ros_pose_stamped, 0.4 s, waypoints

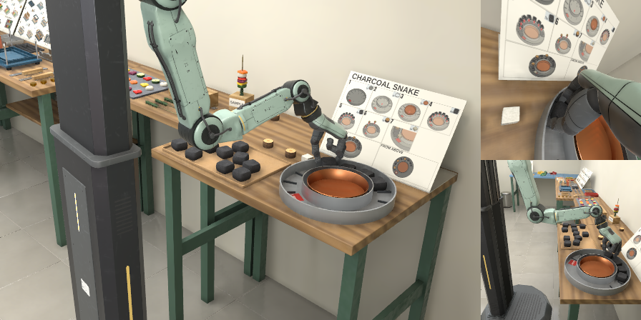R 639 -77 52, 0 0 -100, 81 -58 0, 26, tips 19 24 149, 19 86 150, 8 54 76, -13 52 68. Base. Camera -647 -1196 836, 57 70 -43, 78 -63 3
pose: {position: {x: 0.6387, y: -0.0772, z: 0.0521}, orientation: {x: 0.890, y: 0.456, z: 0.001, w: 0.002}}
gripper: {position: 0.0264}
thumb: {thumb_x: 0.0193, thumb_y: 0.0245, thumb_z: 0.1486}
index: {index_x: 0.0195, index_y: 0.0859, index_z: 0.1497}
middle: {middle_x: 0.0083, middle_y: 0.0540, middle_z: 0.0758}
ring: {ring_x: -0.0134, ring_y: 0.0522, ring_z: 0.0677}
base: {forward: 0.0000, left: 0.0000, turn_left: 0.000}

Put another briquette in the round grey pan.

pose: {position: {x: 0.6388, y: -0.0775, z: 0.0348}, orientation: {x: 0.890, y: 0.455, z: 0.002, w: 0.002}}
gripper: {position: 0.0115}
thumb: {thumb_x: 0.0203, thumb_y: 0.0395, thumb_z: 0.1456}
index: {index_x: 0.0215, index_y: 0.0709, index_z: 0.1469}
middle: {middle_x: 0.0083, middle_y: 0.0539, middle_z: 0.0765}
ring: {ring_x: -0.0134, ring_y: 0.0523, ring_z: 0.0677}
